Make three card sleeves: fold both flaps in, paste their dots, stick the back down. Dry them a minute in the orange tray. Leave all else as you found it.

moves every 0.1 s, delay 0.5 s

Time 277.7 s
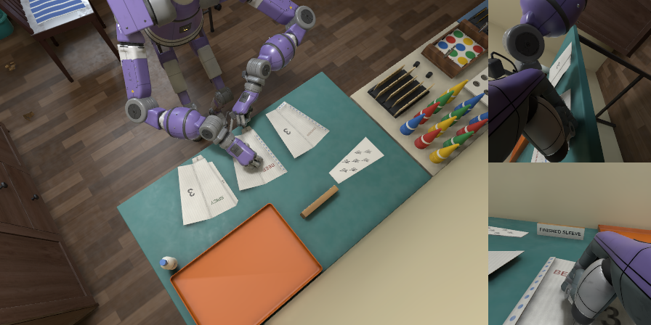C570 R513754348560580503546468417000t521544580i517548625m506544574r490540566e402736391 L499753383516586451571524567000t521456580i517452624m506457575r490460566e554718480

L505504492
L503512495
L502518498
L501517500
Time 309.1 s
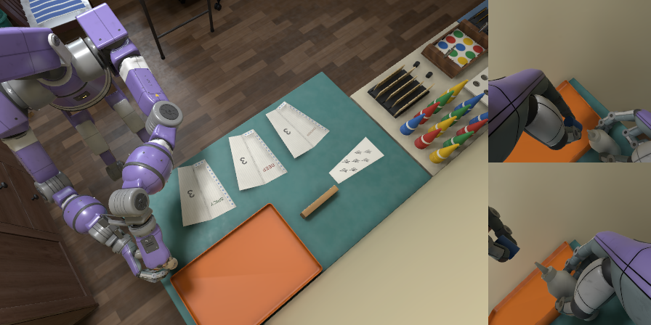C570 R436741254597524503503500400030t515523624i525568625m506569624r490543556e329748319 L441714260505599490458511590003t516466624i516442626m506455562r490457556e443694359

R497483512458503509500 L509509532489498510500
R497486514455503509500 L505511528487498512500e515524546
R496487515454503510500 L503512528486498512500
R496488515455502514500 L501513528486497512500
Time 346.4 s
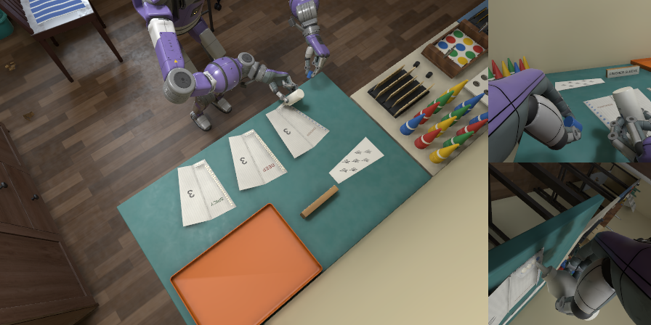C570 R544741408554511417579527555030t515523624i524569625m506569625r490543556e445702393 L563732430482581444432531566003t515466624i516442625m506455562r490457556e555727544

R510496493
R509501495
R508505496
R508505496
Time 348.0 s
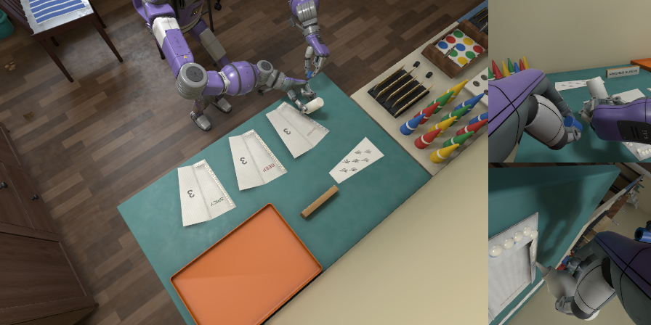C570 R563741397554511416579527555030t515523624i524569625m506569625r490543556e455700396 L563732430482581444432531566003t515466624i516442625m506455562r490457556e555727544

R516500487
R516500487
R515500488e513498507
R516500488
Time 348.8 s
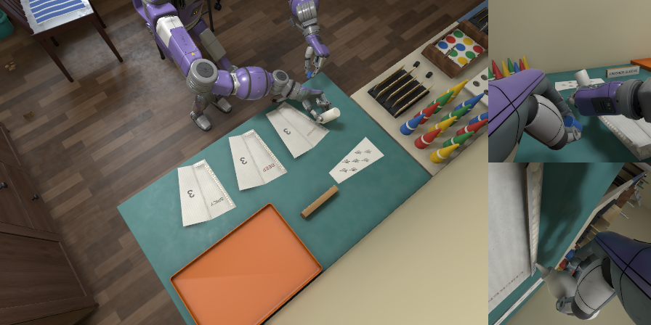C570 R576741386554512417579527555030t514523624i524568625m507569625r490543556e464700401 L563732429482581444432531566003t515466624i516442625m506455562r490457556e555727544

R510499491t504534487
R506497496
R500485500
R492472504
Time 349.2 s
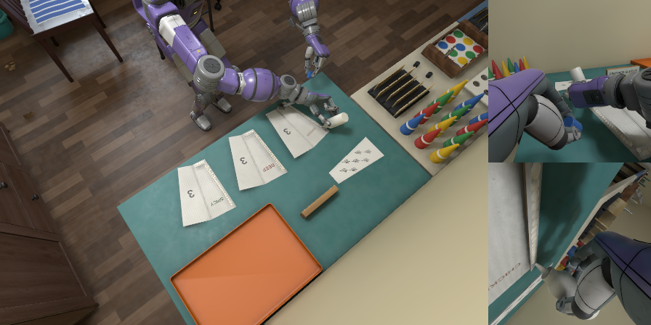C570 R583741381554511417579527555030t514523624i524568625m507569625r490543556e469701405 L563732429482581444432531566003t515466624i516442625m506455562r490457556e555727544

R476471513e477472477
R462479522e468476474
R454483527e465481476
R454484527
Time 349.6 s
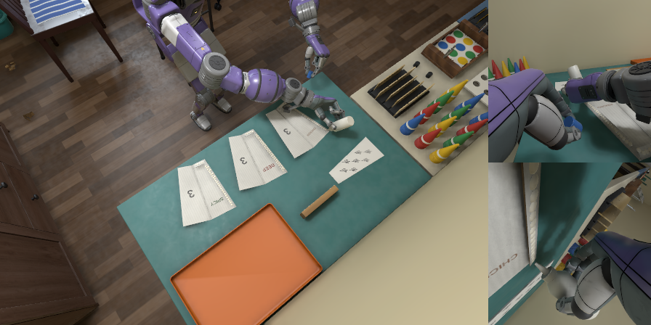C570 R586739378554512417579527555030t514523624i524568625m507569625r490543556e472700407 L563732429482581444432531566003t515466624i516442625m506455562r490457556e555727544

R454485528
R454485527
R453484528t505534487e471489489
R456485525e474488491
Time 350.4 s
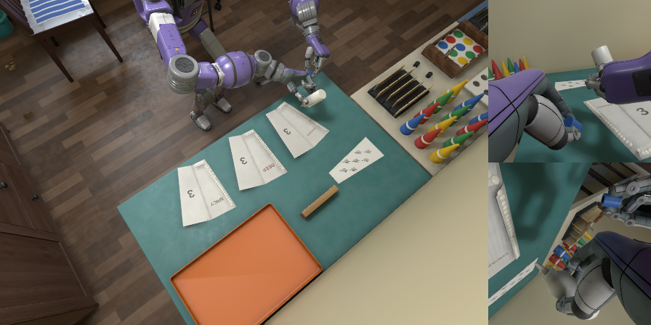C570 R553723398554512417579527555030t514523624i524568625m507569625r490543556e447686391 L563732429482581444432531566003t515466624i516442625m506455562r490457556e554727544

R502499497514500489500 L503493490506501497500
R504498493529499478500 L506486480511502494500
R503499488536498473500e469541498 L507482475514502492500
R503499488537498472500e472544502 L507481476514502492500
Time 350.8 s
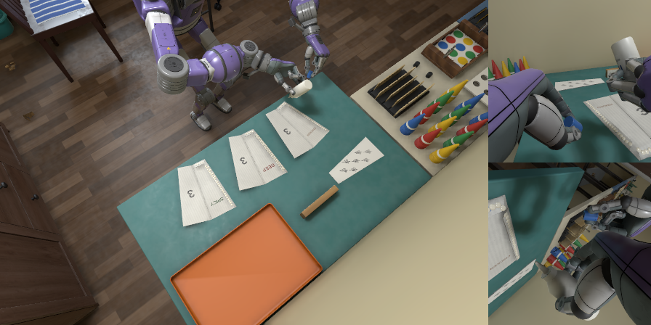C570 R546721402554512417579527555030t515523624i524569625m507569625r490543556e442684390 L563732429482581444432531566003t515466624i516442625m506455562r490457556e555727544

R503499490537498472500e477549508 L507481477514502492500
R503500490536498473500e482552513 L507483477514502492500
R503500488537499473500e487552518 L507481475514503491500
R504501488537499475500e494549521 L507483476514503492500
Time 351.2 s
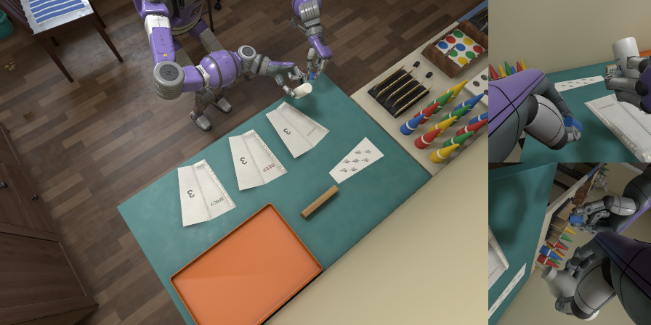C570 R548720400559524423580488558030t515523624i524569625m507569625r490543556e435695389 L565728423487588455435527571003t515466624i516442625m506455562r490457556e558722532

R505501487539499476500e499544523 L507482476513502492500
R506502486540499478500e504539524 L507484478513502492500
R506502486540499479500e508535525 L504490487508501495500
R506503486541499480500e510532525
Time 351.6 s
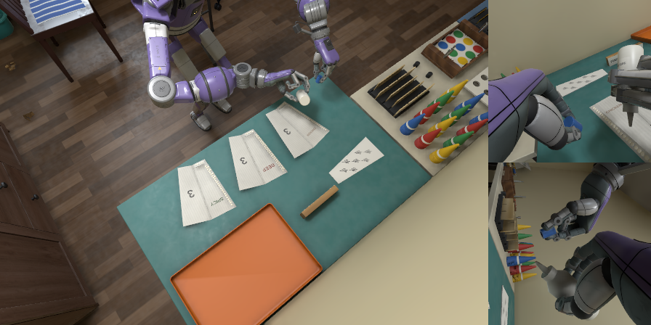C570 R549721396573535441563432537030t515523624i524569625m506569625r490543556e427715394 L569720414496597474441519578003t515466624i516442625m506455562r490457556e560711514

R506504486542500481500e512527524 L501500500
R506504487542500483500e513519519
R506504487544499488500e511505508
R506503488544498495500e507492494
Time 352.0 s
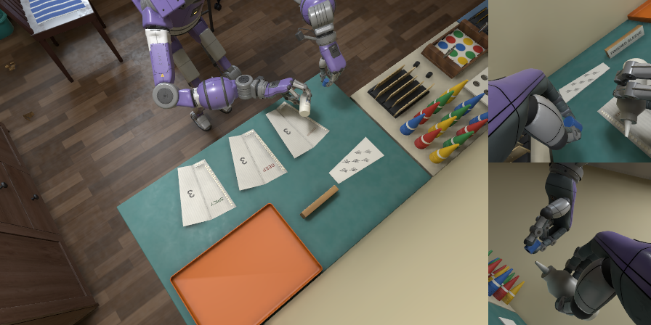C570 R552721391586537464536407490030t515523624i524569625m506569625r490543556e428732403 L571714406505599491445510583003t515466624i516442625m506455562r490457556e558699500

R506502488545497498500e506485487
R505505489545497499500e505484486
R505505489546497498500e504482486
R505505490541497498500e504482487
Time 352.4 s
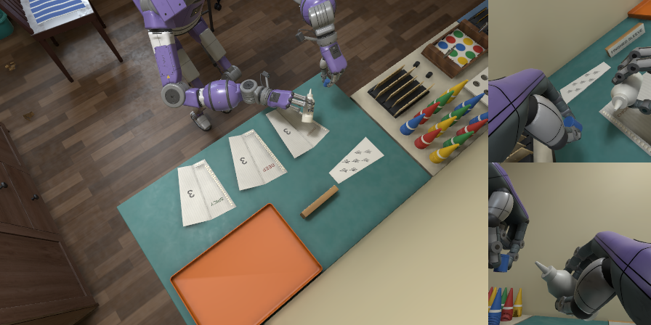C570 R555723386594532487516425436030t515523624i524569625m506569625r490543556e432739410 L572714406506599491444510582003t515466624i516442625m506455562r490457556e558699499

R503502494526499499500
hold
R500500500
hold
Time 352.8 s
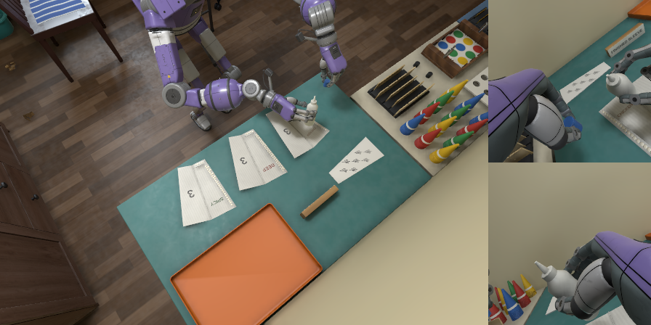C570 R558725382595528512518480404030t515523624i524569625m506569625r490543556e435733405 L572714406506599491444511582003t515466624i516442625m506455562r490457556e558699500

hold
R500500500500499500500
L499500500
R499500500500500500500
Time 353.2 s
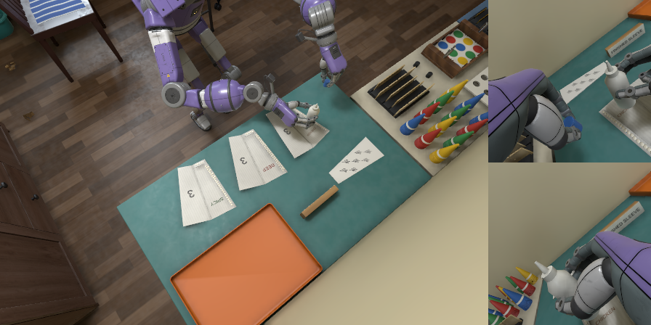C570 R558725381595524519519503402030t515523624i524569625m506569625r490543556e435730403 L572714406506599491444511582003t515466624i516442625m506455562r490457556e558699500

hold
hold
hold
hold
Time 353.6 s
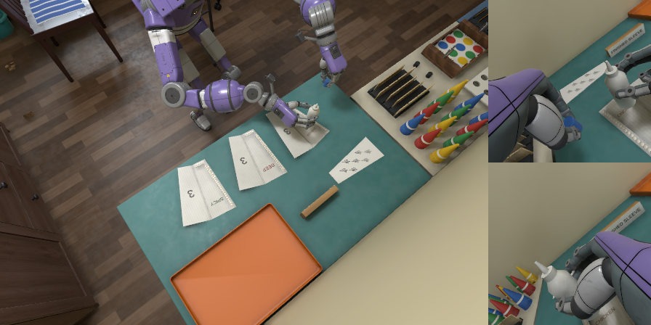C570 R558725381595524520520503402030t515523624i524569625m506569625r490543556e435730403 L572714406506599491444511582003t515466624i516442625m506455562r490457556e558699500

B500498499
L500499500 B501495499
B501492499
B501490499
B501488498
B502486497
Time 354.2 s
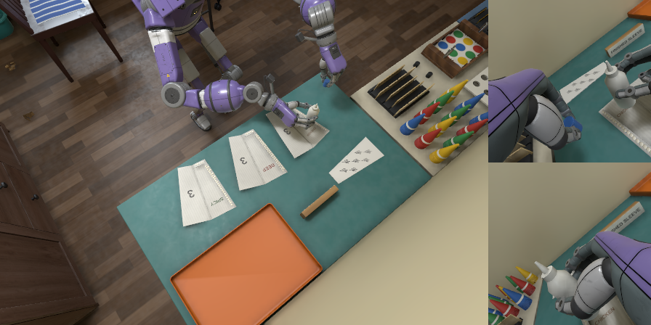C570 R558725381595524519519502402030t515523624i524569625m506569625r490543556e435730403 L571714406506599491444511582003t515466624i516442625m506455562r490457556e558699499

B502483497
B502481497
B502479497
L500500500 B503477496
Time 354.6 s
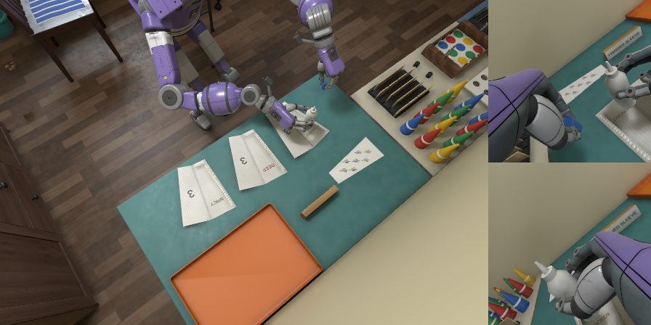C570 R555725377595524519519502402030t515523624i524569625m506569625r490543556e432730400 L568714402506599491445511583003t515466624i516442625m506455562r490457556e555699496

B503475495
B503473495
Rt503534487 B503471495
B503469495
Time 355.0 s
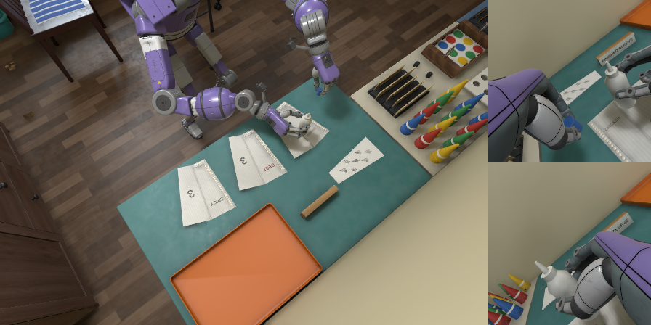C570 R549725370595524518518502402030t515523624i524569625m506569625r490543556e426730394 L563714395506599491446511583003t515466624i516442625m506455562r490457556e550699488

B504467495
B504466494
B504465494
B504464494
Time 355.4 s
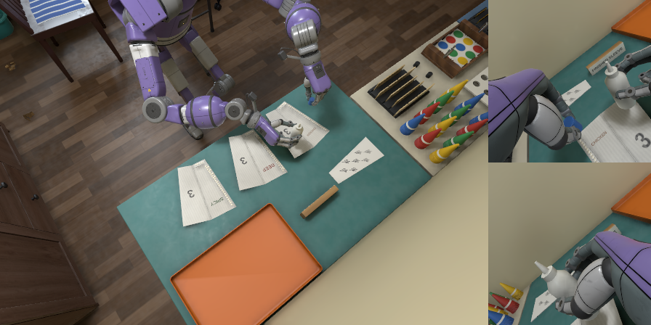C570 R540725360596524517517502401030t515523624i524569625m506569625r490543556e418730385 L554714384505599491447511584003t515466624i516442625m506455562r490457556e543699478

B504462494
B504461493
B504460493
B504459493
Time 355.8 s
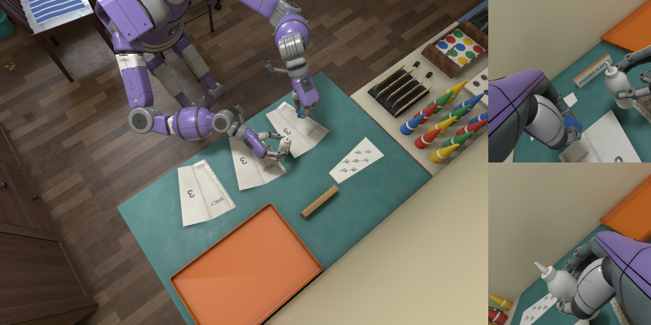C570 R529725346596524515515503401030t515523624i524569625m506569625r490543556e407730374 L543714371505599491448511585003t515466624i516442625m506455562r490457556e533699465

B504459493
B505458493
B505459493
B505458493
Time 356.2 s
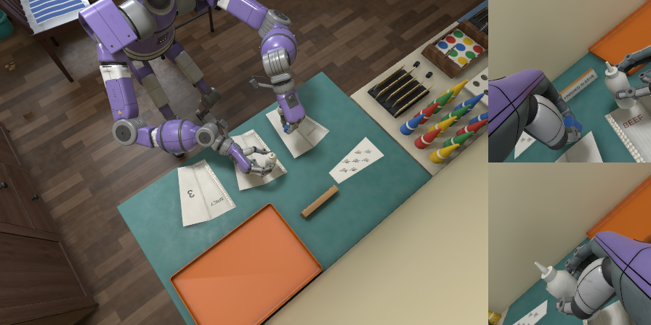C570 R515725332596524513513502401030t515523624i524569625m506569625r490543556e394730362 L530714356505599491450511586003t515466624i516442625m506455562r490457556e522699450

B504459493
B504458493
B504459493
B505459493
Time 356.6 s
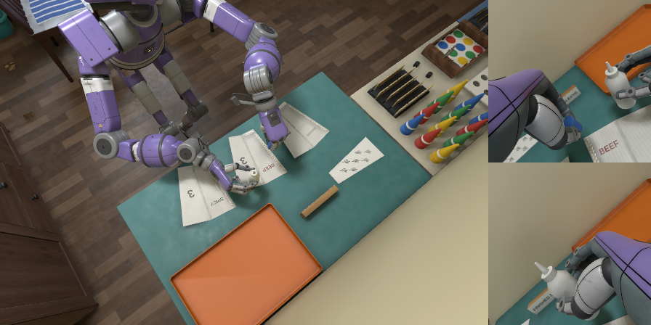C570 R501725317596524511511502401030t515523624i524569625m506569625r490543556e380730349 L516714340505599491452511587003t515466624i516442625m506455562r490457556e510699435

B505461494
B505461494
B504462494
B504462493
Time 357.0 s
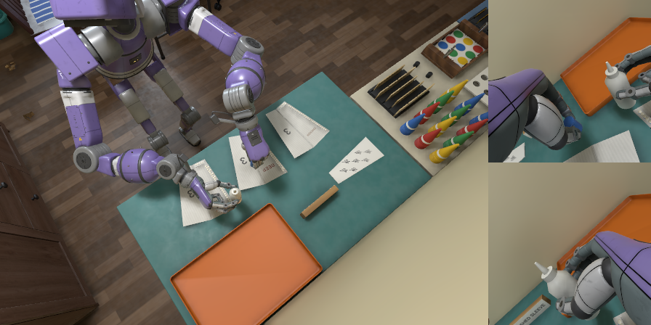C570 R485725302597524509509502400030t515523624i524569625m506569625r490543556e365730336 L501714325505599491453511588003t515466624i516442625m506455562r490457556e497699419

B504464493
B504464494
B503466495
B503468495
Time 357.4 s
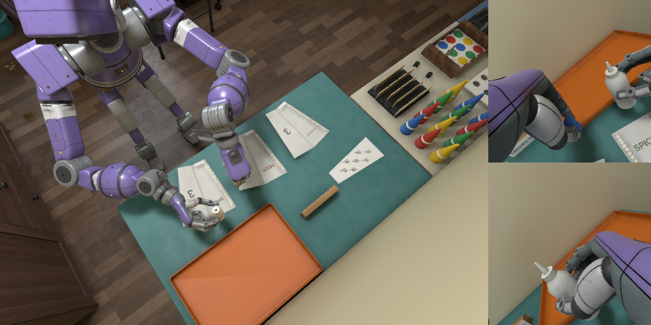C570 R471725288597524507507502400030t515523624i524569625m506569625r490543556e352730325 L488714311505599490455511589003t515466624i516442625m506455562r490457556e485699405

B503470495
B503472495
B503474495
B503476496
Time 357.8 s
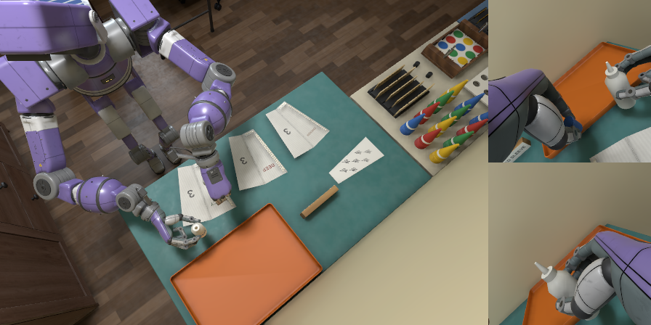C570 R458726275597524506505503400030t515523624i524569625m506569625r490543556e339730314 L474714298504599490457510589003t515466624i516442625m506455562r490457556e474699393

B503477496
Lt506464482i508536480 B502479497
B502482497
B502484497
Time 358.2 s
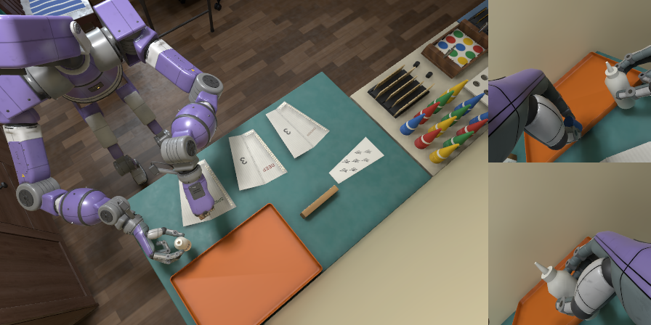C570 R447725265597524504504503400030t515523624i524569625m506569625r490543556e328730306 L464714288504599490458511590003t515466624i516442625m506455562r490457556e465699383

B502486497
B501488498
B501491499
B501494499
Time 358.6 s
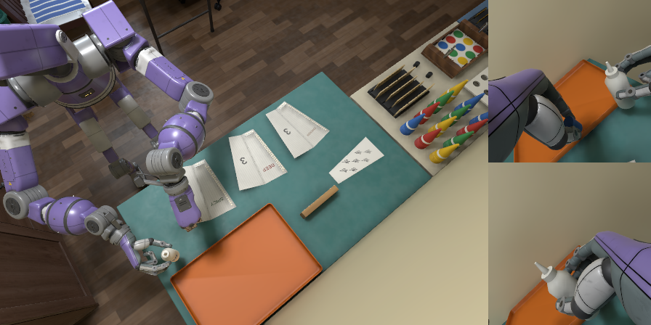C570 R438725258597524503503503400030t515523624i524569625m506569625r490543556e321730300 L456714281504599490459511590003t516466624i516442626m506455562r490457556e458699375

Lt502464482 B501496499
hold
hold
hold
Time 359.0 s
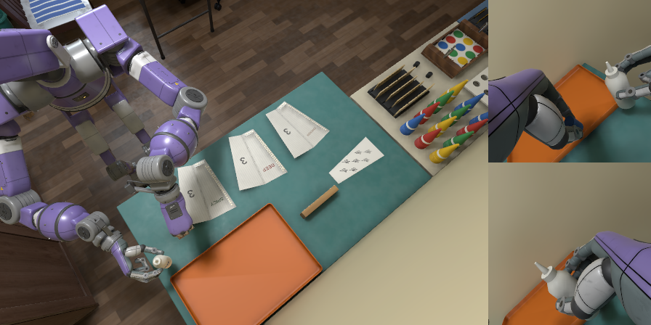C570 R434725254597524503502503400030t515523624i524569625m506569625r490543556e316730297 L451714276504599490459511591003t518466624i516442626m506455562r490457556e454699371

hold
hold
R502511501 L494501492
R505521502500500501500 L489503484
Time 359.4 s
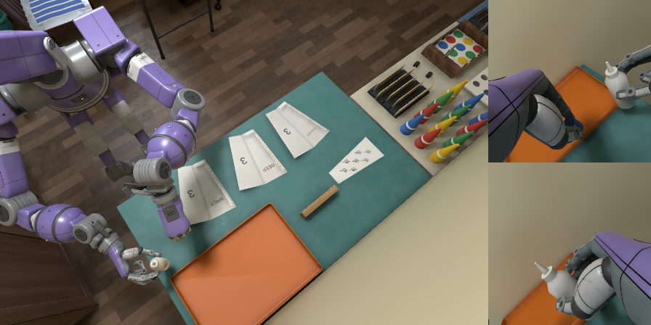C570 R433725253597524502502503400030t515523624i524569625m506569625r490543556e315730296 L450714275504599490460511591003t518466624i516442626m506455562r490457556e453699370

R506527502 L486504480t501464482i508536479
R506524501 L487504481
R504522502 L486503480
R502516502t505534487 L486503480
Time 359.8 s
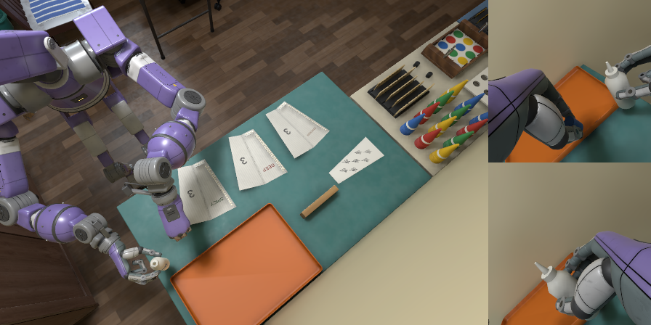C570 R433727253597524502502502400030t515523624i524569625m506569625r490543556e316731297 L450714275504599490459511591003t518466624i516442626m506455562r490457556e452699369

R501512501 L486503481
R501508500e501501501 L487503482
R500504500 L492502489
hold
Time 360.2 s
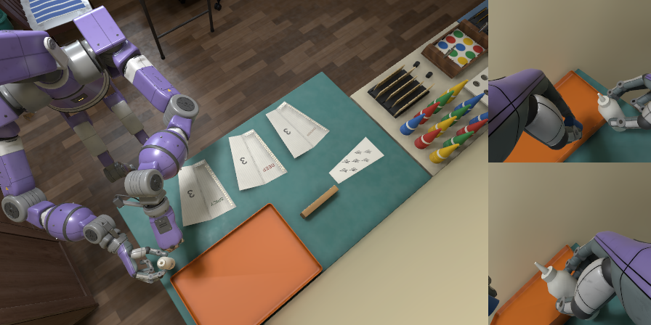C570 R436737254597525503502502400030t515523624i524569625m506569625r490543556e318736301 L444716266504599490459510591003t516466624i516442626m506455562r490457556e446698362

hold
R500500500
hold
hold
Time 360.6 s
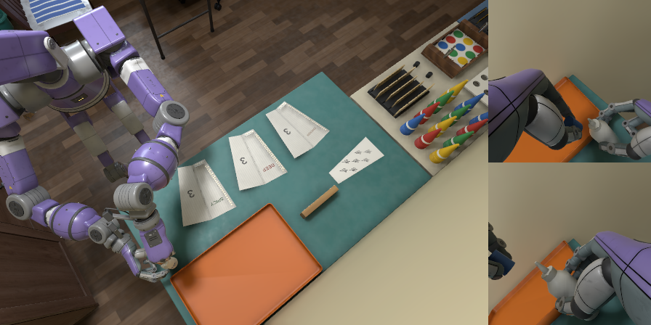C570 R436741254597525502502502400030t515523624i524569625m506569625r490543556e319737302 L439717259504599491460510591003t516466624i516442626m506455562r490457556e440696356

L498506492
L495512485
L495515487
L498515494
L500515499
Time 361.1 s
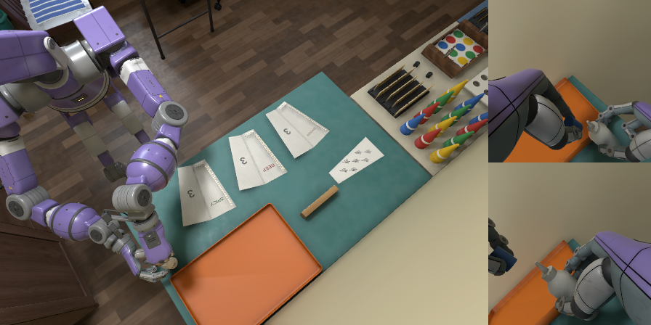C570 R436741254597525502502502400030t515523624i524569625m506569625r490543556e319737302 L439717259504599490460511591003t516466624i516442626m506455562r490457556e440696356

L500515500
L500512500t501464482i508537479
L500509500
L500509500
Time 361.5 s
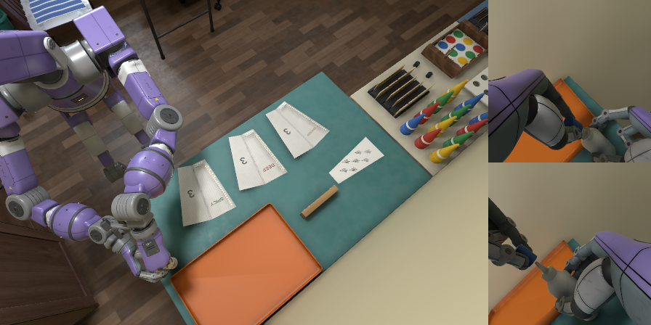C570 R436741254597525502502503400030t515523624i524569625m506569625r490543556e319737302 L438723255504599490459510591003t516466624i516442626m506455562r490457556e436698354

L501511500
L501511500501500500500
hold
hold
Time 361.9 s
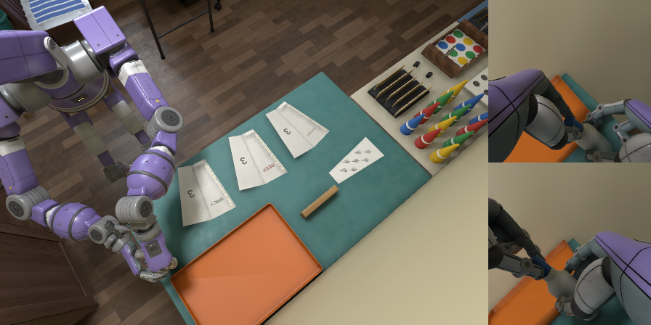C570 R436741254597525502502502400030t515523624i524569625m506569625r490543556e319737302 L437727255504599490460511591003t515466624i516441626m506455562r490457556e436700354

L502512501t508465483
L502513501
L502510500t513466484
Lt517466484i507535479
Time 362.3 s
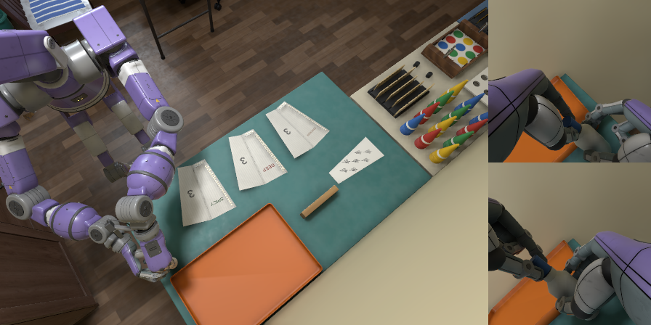C570 R436741254597525502502502400030t515523624i524569625m506569625r490543556e319737302 L437727254504599489460512591002t511465624i516441626m506455562r490457556e436701354

hold
hold
L501509501t519465483i507534480
L501510501
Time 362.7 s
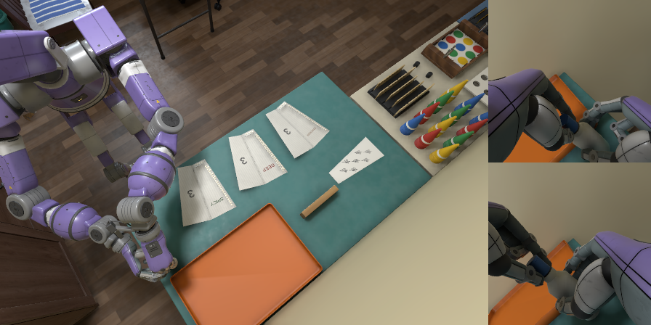C570 R436741254597525502502502400030t515523624i524568625m506569625r490543556e319737302 L437729254504599490460511591000t505464623i517443625m506455562r490457556e436702354

hold
Lt520464482
L501510501
hold
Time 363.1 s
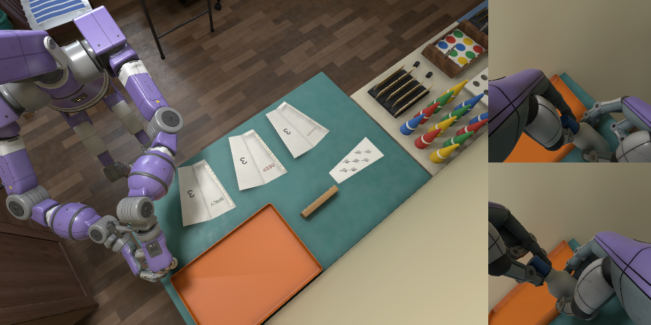C570 R436741254597525502502502400030t515523624i524568625m506569625r490543556e319737302 L437729254505599489460512591000t505465623i517444625m506455562r490457556e436702354

Lt517472489i505526487
L501505501t506490498i501510497
L501500501t500501500i500499500
L501500501t500501500
